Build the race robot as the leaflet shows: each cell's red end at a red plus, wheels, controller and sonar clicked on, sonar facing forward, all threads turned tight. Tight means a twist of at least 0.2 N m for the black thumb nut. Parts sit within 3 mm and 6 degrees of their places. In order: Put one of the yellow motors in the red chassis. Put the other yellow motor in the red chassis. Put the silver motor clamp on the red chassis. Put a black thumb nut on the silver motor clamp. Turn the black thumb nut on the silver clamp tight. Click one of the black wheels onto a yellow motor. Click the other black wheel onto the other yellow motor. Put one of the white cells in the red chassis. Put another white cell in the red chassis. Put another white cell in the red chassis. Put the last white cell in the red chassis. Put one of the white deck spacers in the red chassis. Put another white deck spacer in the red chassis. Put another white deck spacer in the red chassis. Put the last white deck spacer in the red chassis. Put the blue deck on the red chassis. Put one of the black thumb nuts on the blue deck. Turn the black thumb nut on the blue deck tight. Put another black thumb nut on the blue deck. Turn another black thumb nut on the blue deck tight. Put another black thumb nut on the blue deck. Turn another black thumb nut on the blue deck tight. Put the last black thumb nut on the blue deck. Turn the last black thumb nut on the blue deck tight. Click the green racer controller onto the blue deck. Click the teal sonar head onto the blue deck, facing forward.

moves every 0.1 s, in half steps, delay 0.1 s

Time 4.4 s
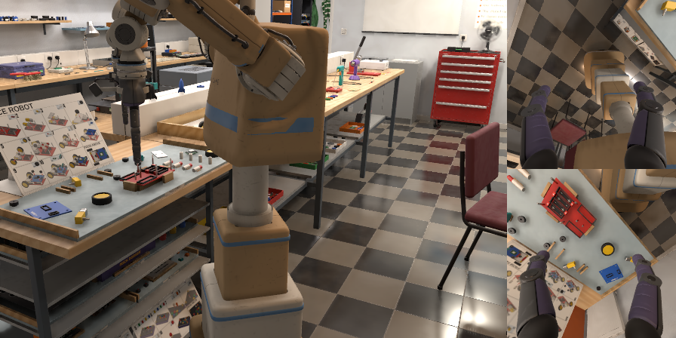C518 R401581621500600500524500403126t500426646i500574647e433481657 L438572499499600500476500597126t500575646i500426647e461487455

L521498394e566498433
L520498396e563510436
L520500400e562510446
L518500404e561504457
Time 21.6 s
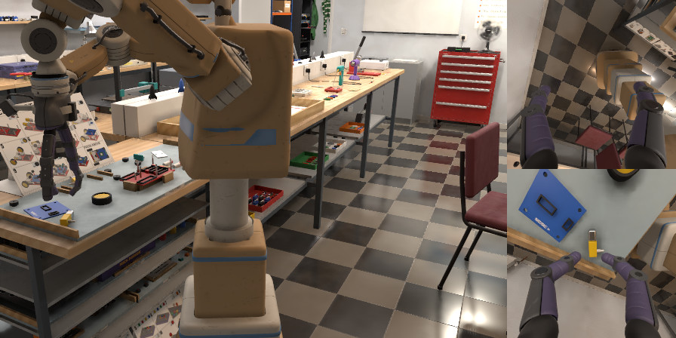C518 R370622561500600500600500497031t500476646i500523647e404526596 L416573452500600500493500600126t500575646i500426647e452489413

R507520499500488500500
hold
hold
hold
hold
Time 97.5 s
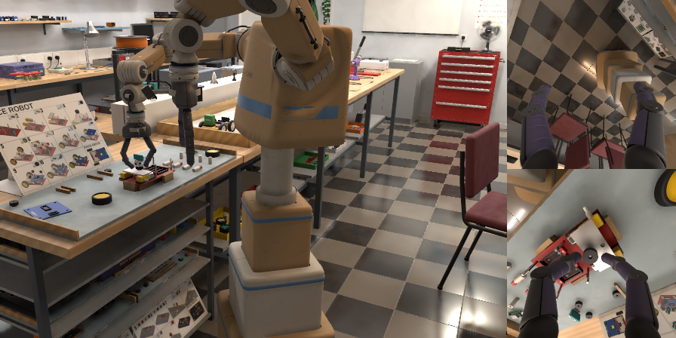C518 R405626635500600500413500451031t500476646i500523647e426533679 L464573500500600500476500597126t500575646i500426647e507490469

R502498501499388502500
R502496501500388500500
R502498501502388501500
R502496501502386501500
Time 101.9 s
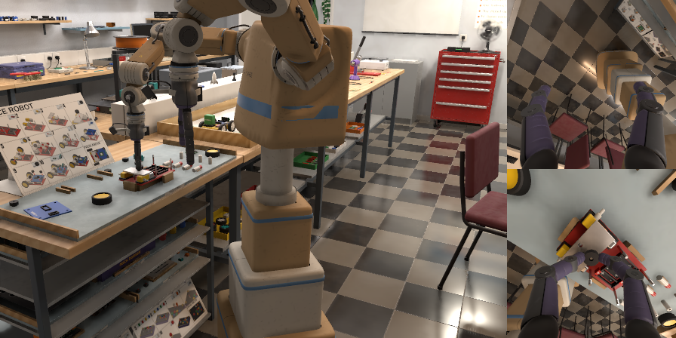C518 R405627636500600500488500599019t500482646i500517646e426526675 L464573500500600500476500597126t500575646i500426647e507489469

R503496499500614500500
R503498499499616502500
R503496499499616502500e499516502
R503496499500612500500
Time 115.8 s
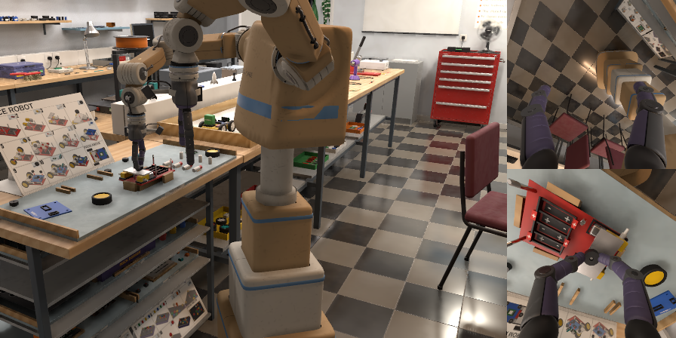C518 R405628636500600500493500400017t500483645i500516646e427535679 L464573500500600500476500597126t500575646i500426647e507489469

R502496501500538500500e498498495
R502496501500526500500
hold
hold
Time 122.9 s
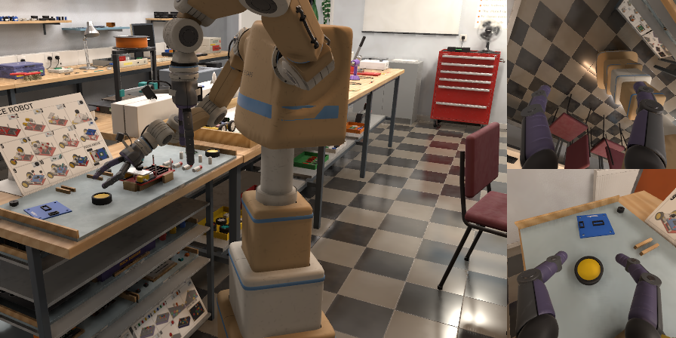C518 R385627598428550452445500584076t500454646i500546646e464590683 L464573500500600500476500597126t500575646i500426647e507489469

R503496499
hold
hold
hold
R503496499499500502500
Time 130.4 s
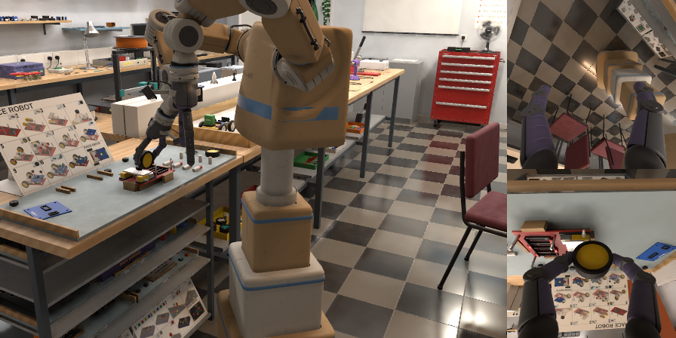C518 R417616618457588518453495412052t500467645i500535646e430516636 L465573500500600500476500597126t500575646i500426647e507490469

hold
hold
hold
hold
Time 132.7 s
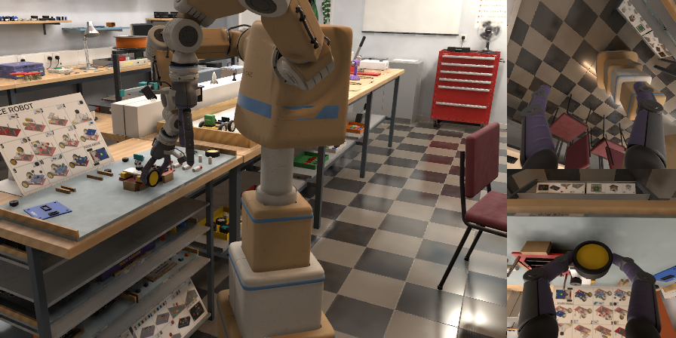C518 R419632619461589522452500412052t500467645i500535646e430529633 L464573500500600500476500597126t500575646i500426647e507489469

R495506506
R494500508
R492498507
R492498507
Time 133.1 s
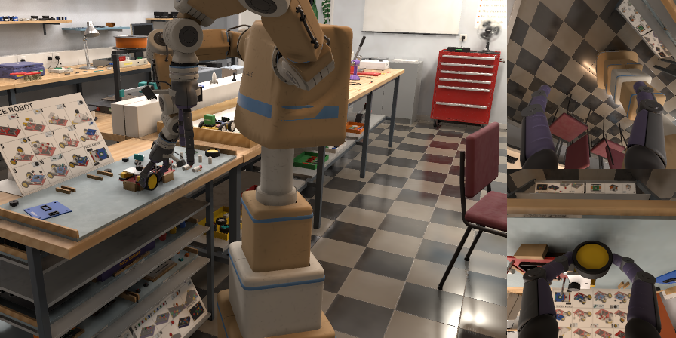C518 R418635619461589522452500412052t500467645i500535646e430531634 L464573500500600500476500597126t500575646i500426647e507489469

hold
hold
R501496503
hold
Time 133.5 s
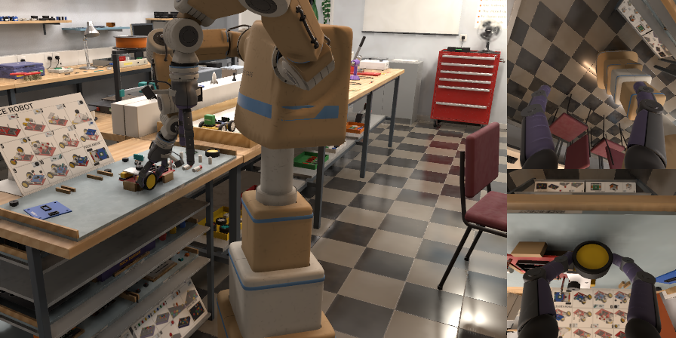C518 R416635620461589522452500412052t500467645i500535646e429531635 L464573500500600500476500597126t500575646i500426647e507489469

hold
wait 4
R500498504
R497498505
hold
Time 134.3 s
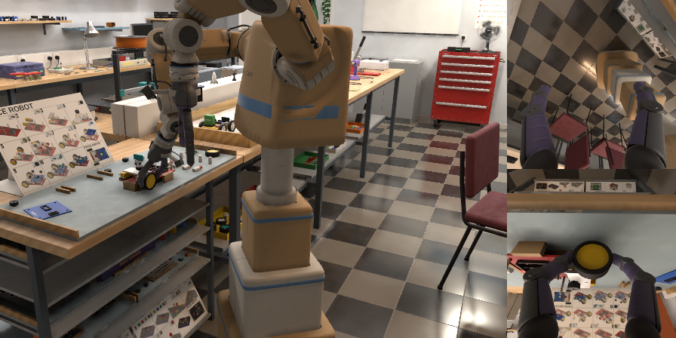C518 R416635620461589521452500412052t500467645i500535646e429531635 L464573500500600500476500597126t500575646i500426647e507489469

hold
Rt500528491i500458484
Rt500510498i500484497
Rt500499500i500501500
Rt500497500i500503500
Rt500495500i500504500
Rt500489500i500510500
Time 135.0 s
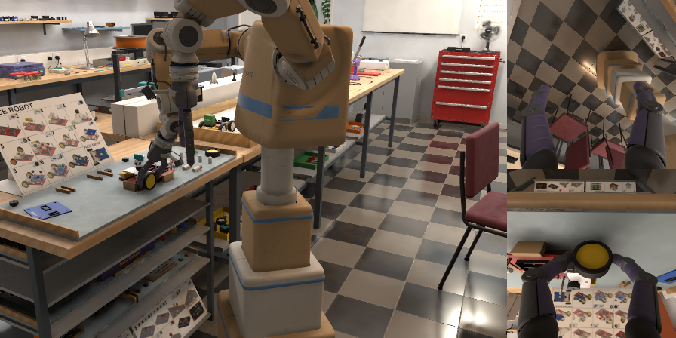C518 R416634620461589521452500412058t500464645i500538646e429530635 L464573500500600500476500597126t500575646i500426647e506489469

hold
Rt500494500i500505500
hold
hold
R504496502
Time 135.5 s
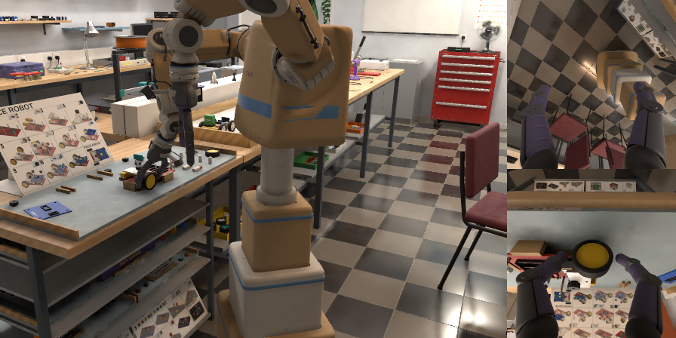C518 R416634620461589521452500412075t500454646i500546646e429530635 L465573500500600500476500597126t500575646i500426647e507489469

R507486499
R513472496
R519458494
R523448494
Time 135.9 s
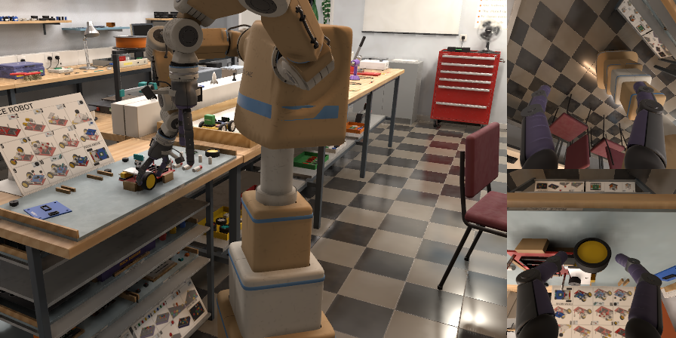C518 R417631620461589521452500412075t500454646i500546646e429529635 L464573500500600500476500597126t500575646i500426647e507489469

R522444505
R520446517e504450505
R514458530e506452505
R509474534e501466512
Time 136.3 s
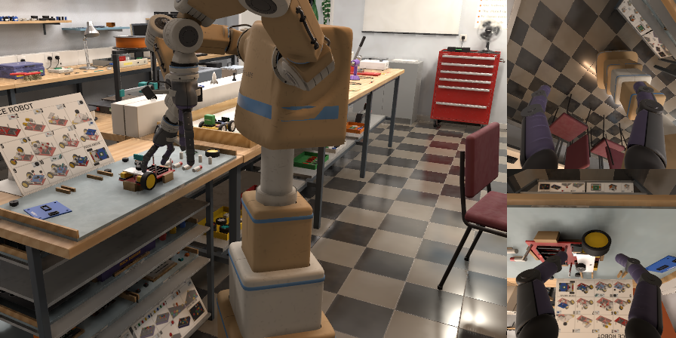C518 R421621621460589521452499412075t500454646i500546646e430520635 L465573500500600500476500597126t500575646i500426647e507489469

R503488524
hold
hold
hold
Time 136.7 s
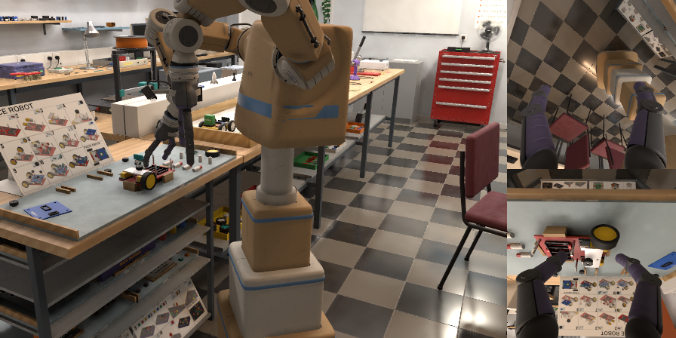C518 R422619625461589521452500412075t500454646i500546646e430516637 L464573500500600500476500597126t500575646i500426647e506489469

R504496502
hold
B500503498
B502512494
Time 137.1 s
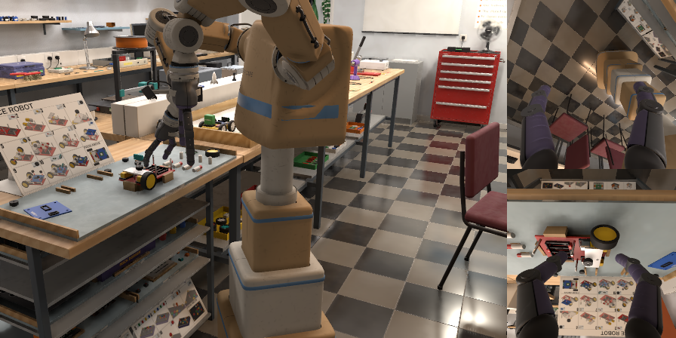C518 R422618624461589521452500412075t500454646i500546646e430516637 L465573500500600500476500597126t500575646i500426647e507489469

B505526487
B508540481
B511551476
B513559472
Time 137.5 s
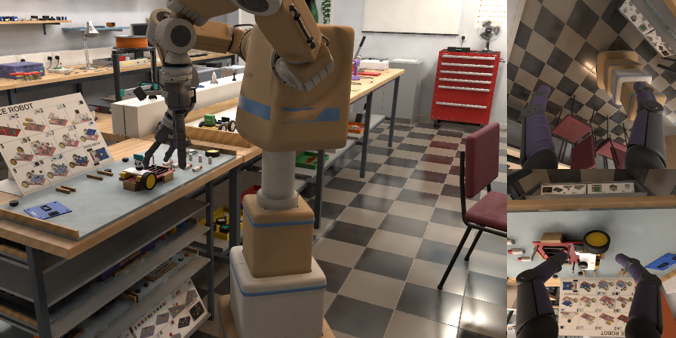C518 R424619617462590523448500414075t500454646i500546646e432516630 L461572491500600499480501598126t500575646i500426647e503489460

B514562470
B514564469
B513559472
B511551476
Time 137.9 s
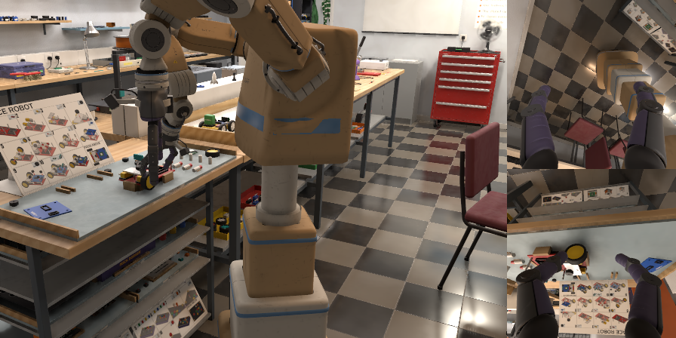C518 R426618598464589526441500419075t500454646i500546646e435516612 L453573469500600500488500599126t500575646i500426647e492489436

B508541480
B505528487
B503515493
hold
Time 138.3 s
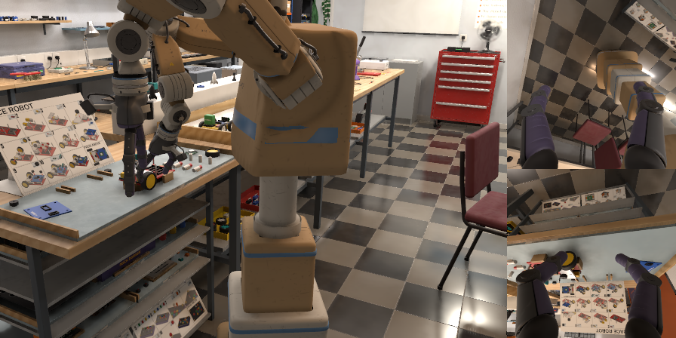C518 R427618587465589528437500422075t500454646i500546646e437516599 L447573457500600500493500600126t500575646i500426647e483489421

hold
hold
R502498496
hold
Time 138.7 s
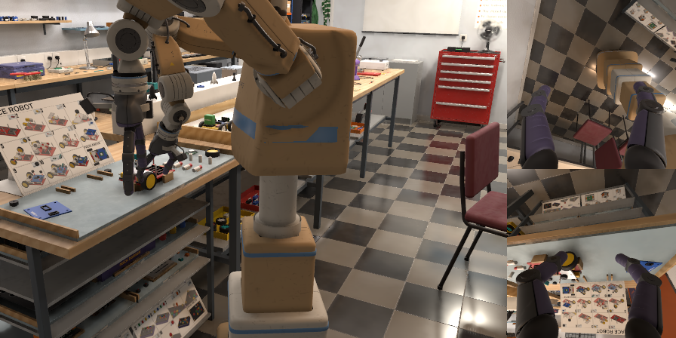C518 R427618588465589528437500422075t500454646i500546646e437516598 L447572458500600499493501600126t500575646i500426647e483489419

hold
hold
hold
R509500527497496494500t500499500 Lt500495500i500505500
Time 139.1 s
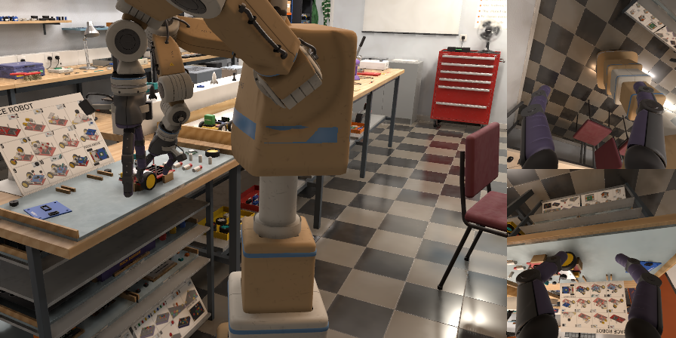C518 R427619587465589528437500422075t500454646i500546646e437516598 L447573457500600500493500600126t500575646i500426647e483489419

R513500554496490487500
R519502586491486478500e499496641 Lt500495500i500505500
R522504606490482472500e516508686 Lt500496500i500504500
R526506619488480471500e545526714 Li500505500
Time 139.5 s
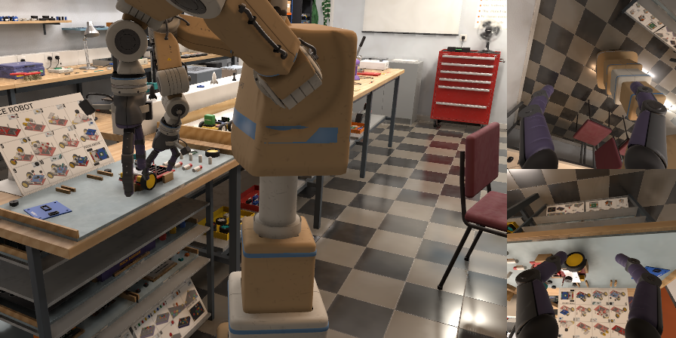C518 R430619599474594522443504418076t500454646i500546646e436515613 L447573457500600500493500600121t500569646i500432647e483489419

R525506617490478472500e572536700 Lt500497500
R528504616495466475500e585530661 Lt500497500i500504500
R526504610502452479500e590524627 Lt500497500i500504500
R527504609509438482500e582522594 Lt500497500i500504500
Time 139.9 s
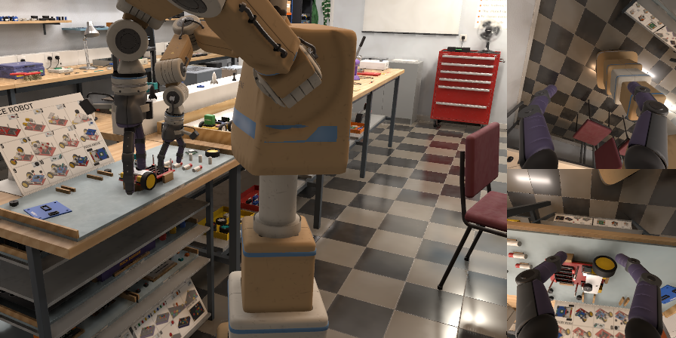C518 R435621623488598513463508408076t500453646i500546646e449520653 L447573458500600500493500600111t500565646i500437647e483489419

R527504609513430484500 Lt500497500i500504500
R527506609515424485500 Lt500497500i500504500
R526506606516424486500e574520552 Lt500497500i500504500
R526504606517424484500e574522545 Lt500503500i500504500
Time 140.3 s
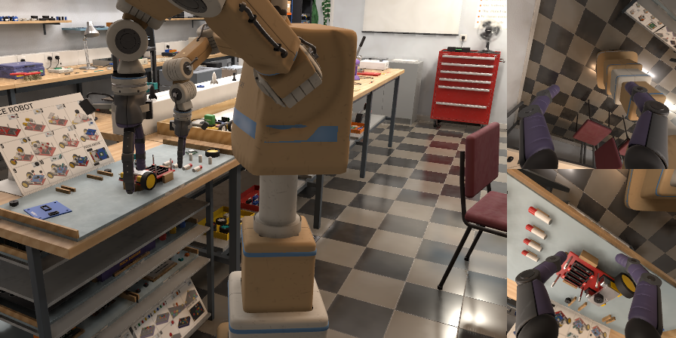C518 R440623645492598516512517402076t500453646i500546646e466524670 L447573458500600500493500600102t500561646i500442647e483489419

R528504607515424483500 Li500504500
R526504606514424482500 Li500504500
R525506608515422481500 Li500504500
R526504606514424478500 Li500504500
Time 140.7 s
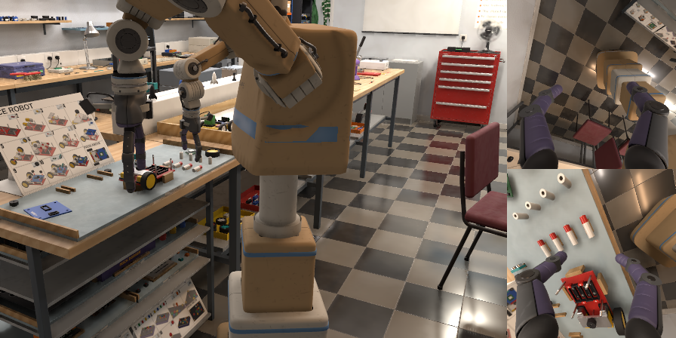C518 R445624668494597522562520424076t500453646i500546646e484528679 L447572458500600500493500600101t500564646i500446647e483489419

R525504603514426478500 Li500505500
R525504601513428480500 Li500505500
R524502598513432480500 Li500505500
R520500578520450483500 Li500505500
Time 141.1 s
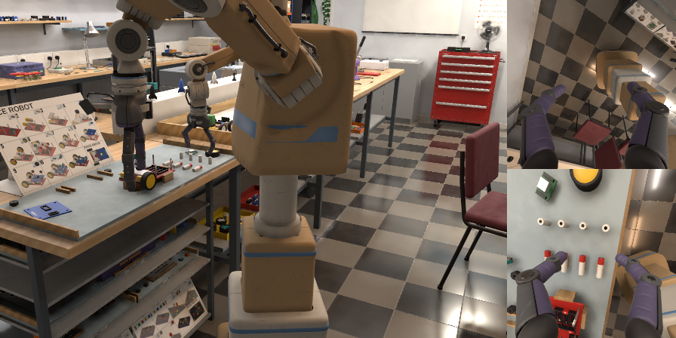C518 R450626689497596527593513467076t500453646i500546646e496531682 L447572458500600500493500600096t500564646i500451647e483489419

R515500557528468490500 Li500505500
R511500544535480493500 Li500505500
R510502541540486496500 Li500505500
R511502540542488497500 Li500505500
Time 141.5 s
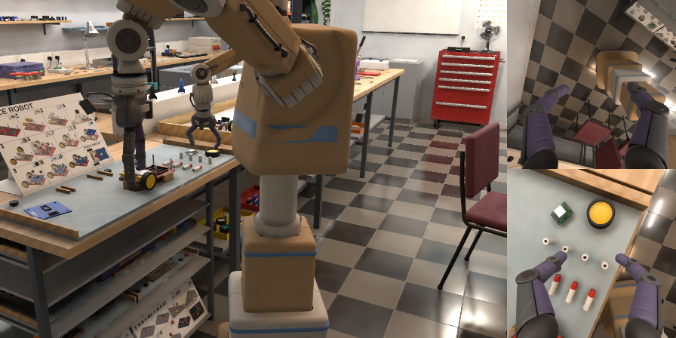C518 R453626702497589545599509490076t500453646i500546646e498532683 L447572458500600500493500600091t500564646i500457647e483489419

R512502542542490497500e468508492 Li500505500
R512502542542492497500e459516488 Li500505500
R512502542543492495500e454522490 Li500505500
R513502540541492494500e450528483 Li500505500
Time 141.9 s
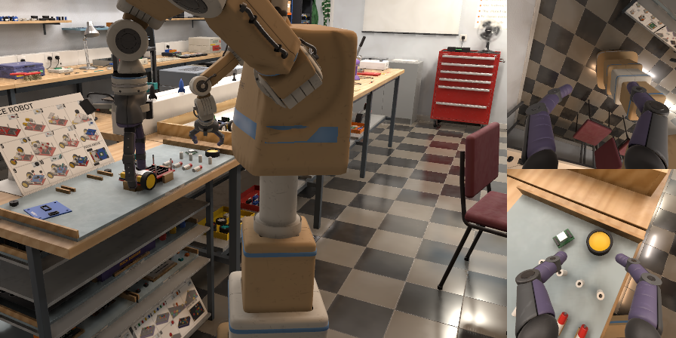C518 R455627712495573568600507499076t500453646i500546646e492534681 L447572458500600499493501600085t500564646i500462647e483489419

R514504543542492493500e444536478 Li500505500
R513504540539494493500e444542473 Li500505500
R511502535535494493500e453544473 Li500505500
R507500522522496496500e475534483 Li500505500
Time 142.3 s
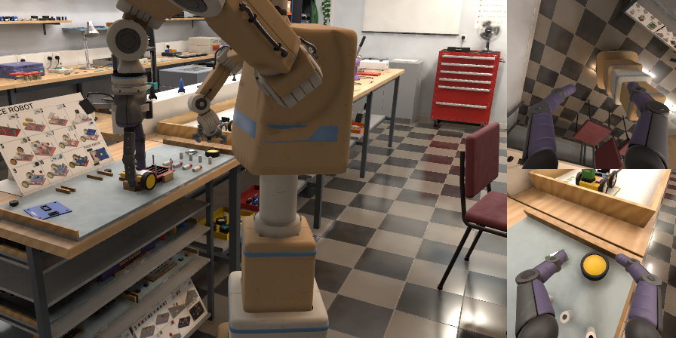C518 R457628721495551586600502505076t500453646i500546646e482540678 L447572458500600499493501600080t500564646i500468647e483489419

Re488516492 Li500505500
Li500505500
Li500505500
Li500505500
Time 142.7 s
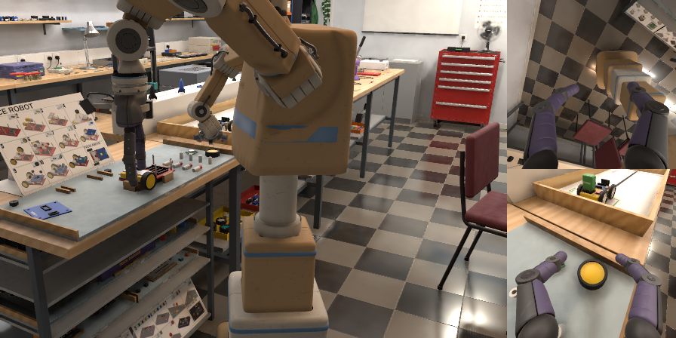C518 R458628724494546589600500507076t500453646i500546646e479544676 L447572458500600499493500600074t500564646i500473647e483489419

Li500505500
R502496496 L502498496i500505500
R501494494 L503500495i500505500
R499494493 L503500495i500505500
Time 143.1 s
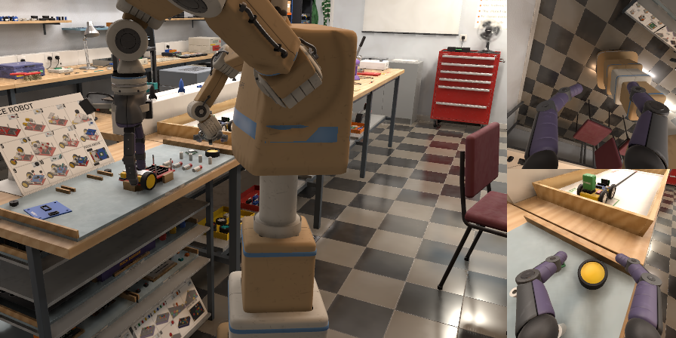C518 R458628723494546589600500507076t500453646i500546646e479544676 L447572458500600499493501600069t500564646i500479647e483489419

Li500506500
Li500506500
Li500506500
Li500506500
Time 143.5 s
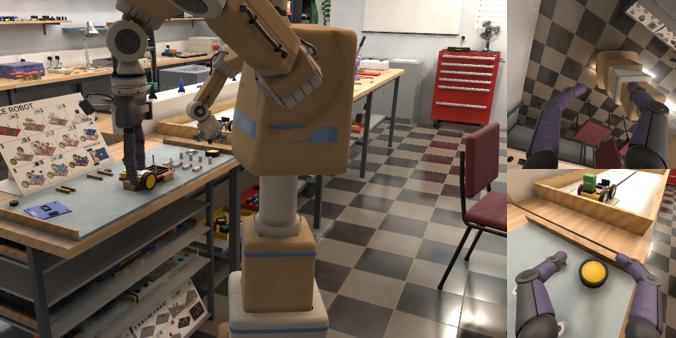C518 R457628723494546589600500507076t500453646i500546646e479544675 L447573458500600500493500600062t500564646i500485647e483490419

Li500506500
Li500506500
Li500506500
Lt500486500i500505498
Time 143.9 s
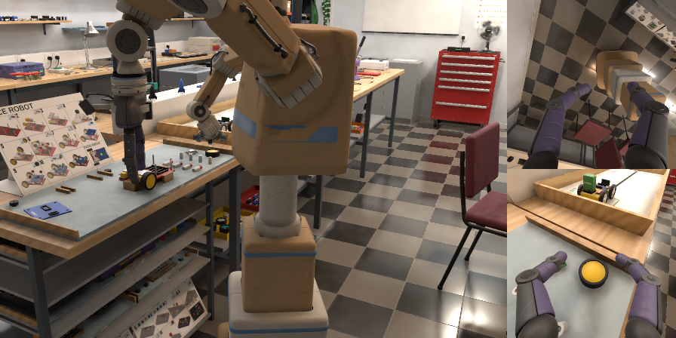C518 R457628723494546589600500507076t500453646i500546646e479544675 L447573458500600499493501600056t500564646i500492647e483490419

Lt500473499i500519489
Lt500487500i500502500
Lt500493499
Lt500495500
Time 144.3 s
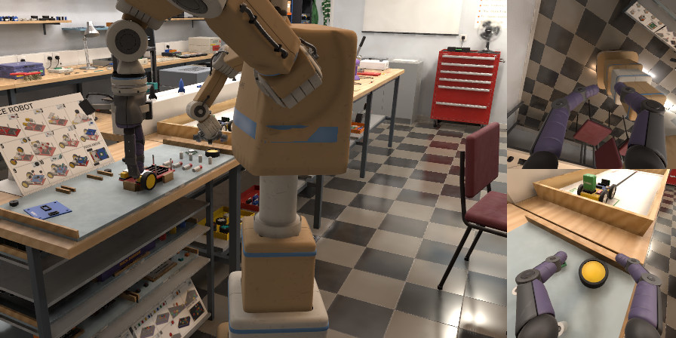C518 R457628723494546589600500507076t500453646i500546646e479544675 L447573458500600499493501600026t500545646i500502643e483489419

Lt500496500
Lt500495500
Lt500495500
hold
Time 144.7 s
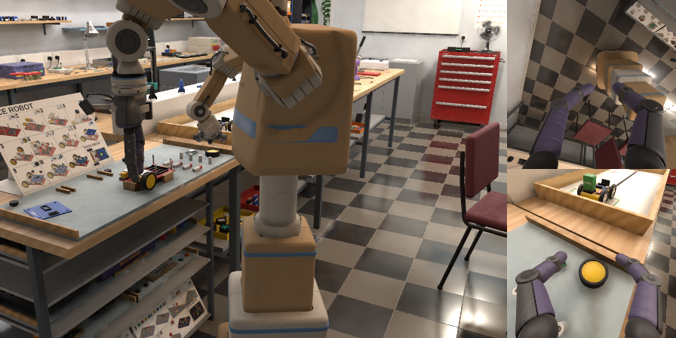C518 R457628723494546589600500507076t500453646i500546646e479544675 L447573458500600499493501600027t500540646i500497647e483489419

Lt500495500
Lt500495500
Lt500495500
Lt500495500
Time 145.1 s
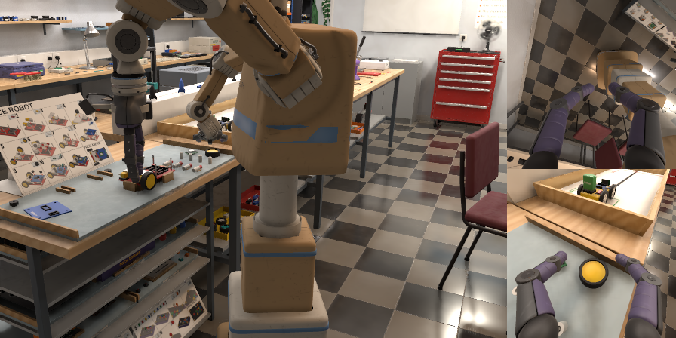C518 R457628723494546589600500507076t500453646i500546646e479544675 L447573458500600499493501600021t500534646i500497647e483489419

Lt500495500
Lt500495500
Lt500495500
Lt500495500
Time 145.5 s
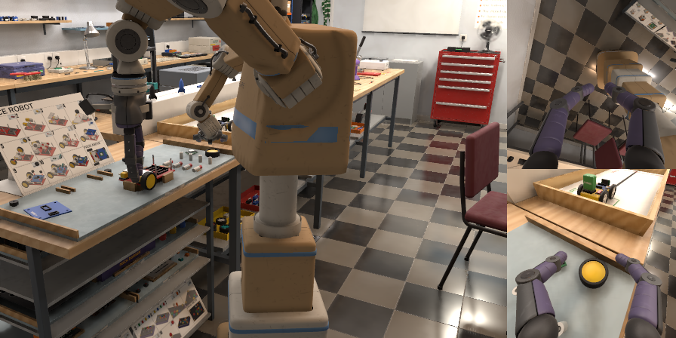C518 R457628723494546589600500507076t500453646i500546646e479544675 L447573458500600499493501600015t500528646i500497647e483489419

R505508498 Lt500495500
R510530498 Lt500494500
R510546498 Lt500494500
R508546497500502500500 L501498498t500494500
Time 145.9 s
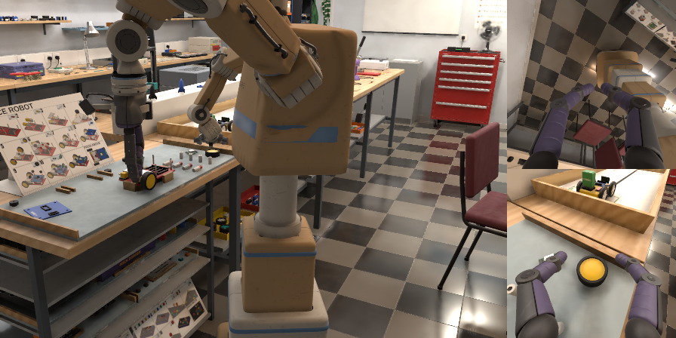C518 R458632723494545589600500507076t500453646i500546646e478546675 L447573458500600500493500600008t500521646i500497647e483489419

R506538497 Lt500494500
R505532496 Lt500494500
R502522496 Lt500494500
R501508498 Lt500494500
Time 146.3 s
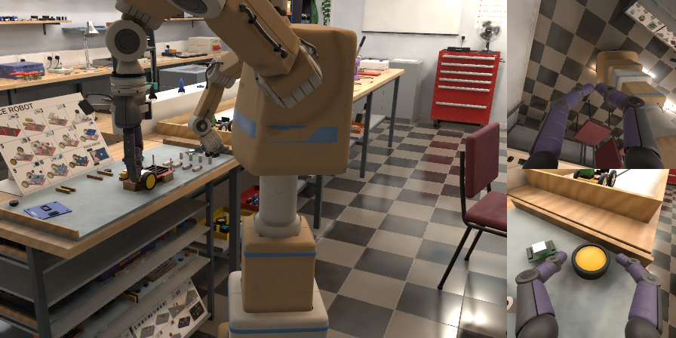C518 R459641723495545589600500505076t500453646i500546646e474553671 L447573458500600500493500600001t500514646i500497647e483489419

Lt500494500
Lt500494500
Lt500495498i500506497
Rt500505500i500494500 Lt500490495i500515492
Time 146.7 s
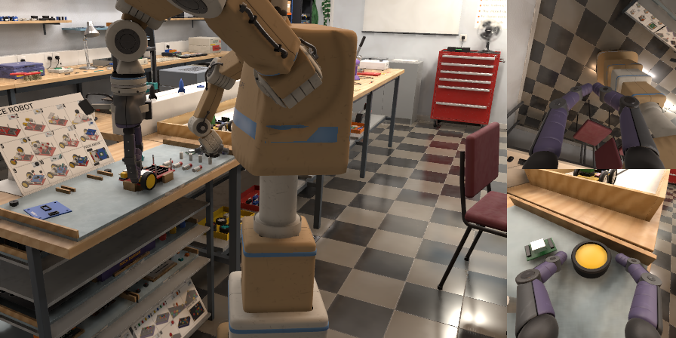C518 R459641723495546589600500506076t500453646i500546646e474554670 L447573458500600500493500600000t500509647i500495647e483489419

Lt500497498i500506497
Rt500505500
Rt500505500i500495500
Rt500505500i500495500
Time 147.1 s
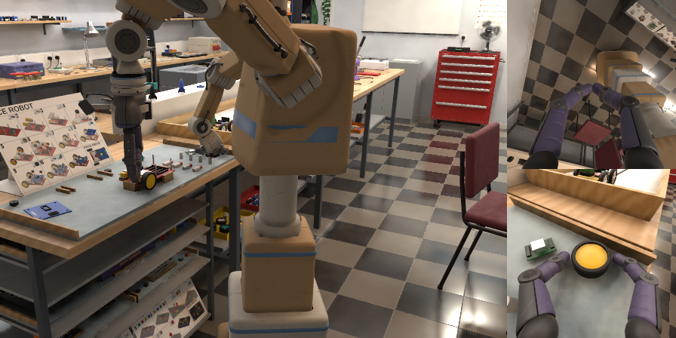C518 R459641723495546589600500506066t500458646i500540646e474554670 L447573458500600499493501600000t500509646i500496647e483489419

Rt500505500i500495500
Rt500505500i500495500 Li500504498
Rt500500501i500500501 Lt500497498
Rt500513498i500480496
Rt500527492i500460486
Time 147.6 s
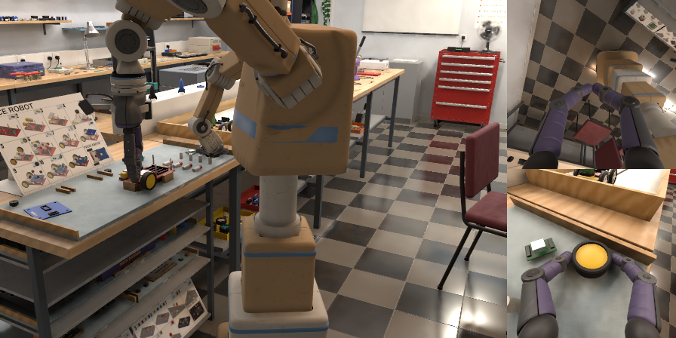C518 R459641723495546589600500506058t500463646i500537647e474554670 L447573458500600499493501600000t500509646i500495647e483489419

Rt500538486i500448475
hold
R504486497t500538485i500448474 Lt500498499
R504470497
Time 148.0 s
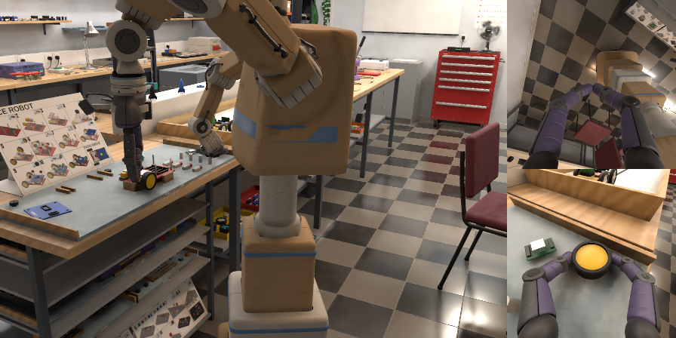C518 R459641723495546589600500506052t500466645i500534646e474554670 L447573458500600499493501600000t500509646i500496646e483489419

R503452499
R500440500
R500432500
R503424499
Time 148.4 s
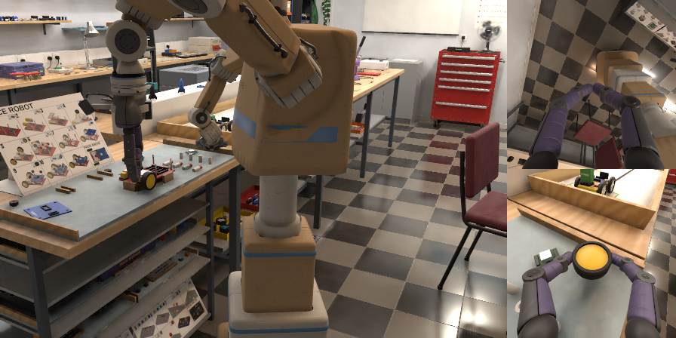C518 R459632723495546589600500506052t500466645i500535646e477548674 L447573458500600499493501600000t500509646i500496646e483489419

R503430499502500501500 Li500503498
R502446501
R502464501
hold
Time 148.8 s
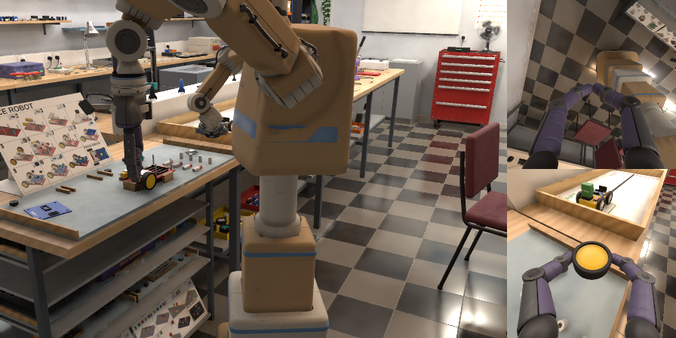C518 R459620723495546589600500506052t500466645i500535646e483541678 L447573458500600499493501600000t500509646i500496646e483489419

R503492499
hold
hold
B499498502
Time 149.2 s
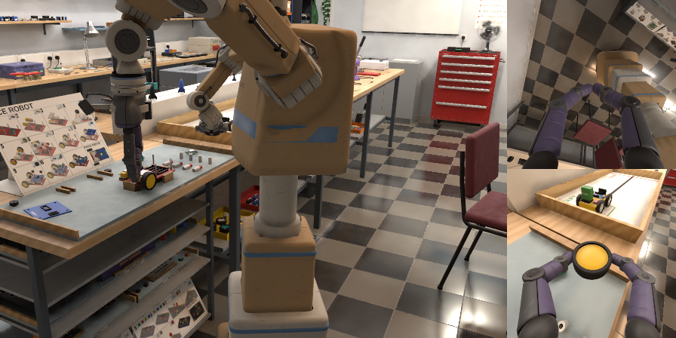C518 R459619723495545589600500506052t500466645i500535646e484540678 L447573458500600499493501600000t500509646i500495646e483489419

B497492506
B495484513
B492474520
B489466526
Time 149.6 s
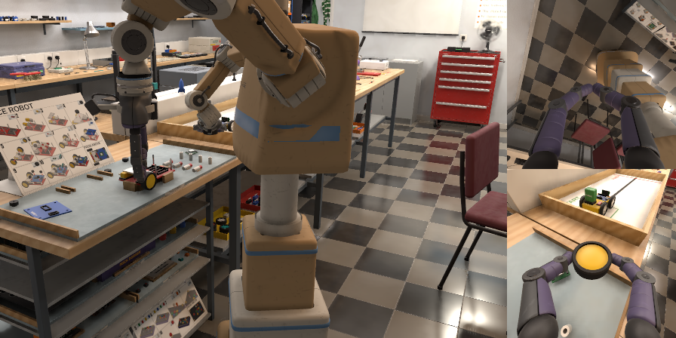C518 R456618725493545589600500508052t500466645i500535646e482540681 L450573459500600500491500600000t500509646i500495646e486489422

B487459531
B486452536
B485448539
B484444542
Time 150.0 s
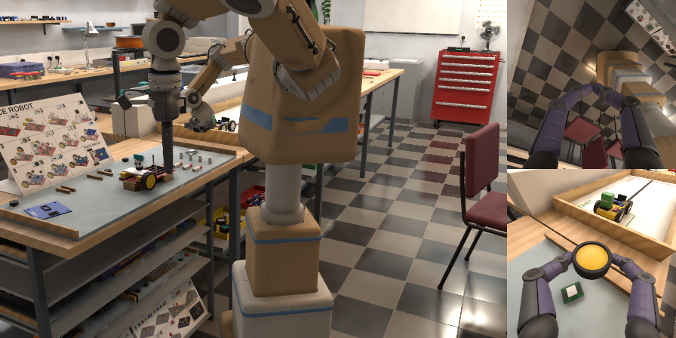C518 R443618737484545588598500517052t500466645i500535646e474540694 L462573472500600500482500598000t500509646i500495646e500489436

B484445542
R501496498 B483445543
B484447540
B485452536
